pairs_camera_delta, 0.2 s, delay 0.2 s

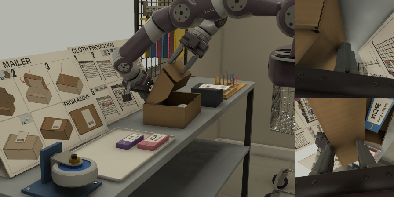R 106 -115 1430, -62 79 1, 78 61 -16, 48. L 1 1 1475, 38 57 73, -83 -14 54, 0. Base. Camera 415, 0 -97 -23

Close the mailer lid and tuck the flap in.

R: position x=+2 y=+12 z=+2 rotation rx=+0.1 ry=+0.1 rz=+0.0 grip=-4 | L: position x=+0 y=+0 z=+0 rotation rx=+0.1 ry=+0.0 rz=+0.0 | base forward=+0 left=+0 turn_left=+0.0
